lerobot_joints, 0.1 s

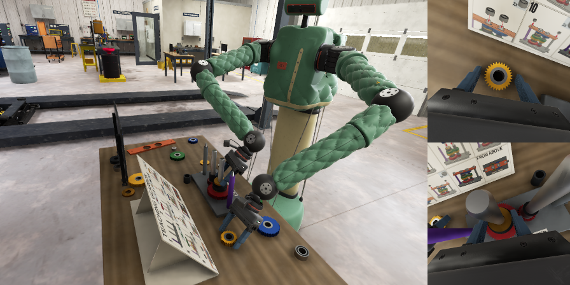R joints 81 4 -111 81 -132 84 119, 852 135 850, 54 -31 -78, -50 -87 0, 51. L joints 80 39 -116 74 -123 24 49, 998 313 774, 60 -16 -79, -25 -97 0, 74. Torso joints 759. Base. Camera 1469 635 1395, -67 -60 -43, -69 72 6
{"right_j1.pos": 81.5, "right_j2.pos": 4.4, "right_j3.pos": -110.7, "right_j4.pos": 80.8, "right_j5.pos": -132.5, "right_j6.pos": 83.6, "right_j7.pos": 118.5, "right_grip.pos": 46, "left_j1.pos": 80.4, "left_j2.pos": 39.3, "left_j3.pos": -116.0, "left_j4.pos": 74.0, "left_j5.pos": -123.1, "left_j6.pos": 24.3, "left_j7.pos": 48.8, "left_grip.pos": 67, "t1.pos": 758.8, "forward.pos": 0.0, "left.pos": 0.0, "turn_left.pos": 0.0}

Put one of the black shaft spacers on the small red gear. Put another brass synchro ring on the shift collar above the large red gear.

{"right_j1.pos": 80.9, "right_j2.pos": 4.3, "right_j3.pos": -111.0, "right_j4.pos": 80.3, "right_j5.pos": -132.9, "right_j6.pos": 83.2, "right_j7.pos": 118.7, "right_grip.pos": 35, "left_j1.pos": 80.5, "left_j2.pos": 39.3, "left_j3.pos": -116.1, "left_j4.pos": 74.0, "left_j5.pos": -123.1, "left_j6.pos": 24.3, "left_j7.pos": 48.8, "left_grip.pos": 67, "t1.pos": 759.1, "forward.pos": 0.0, "left.pos": 0.0, "turn_left.pos": 0.0}
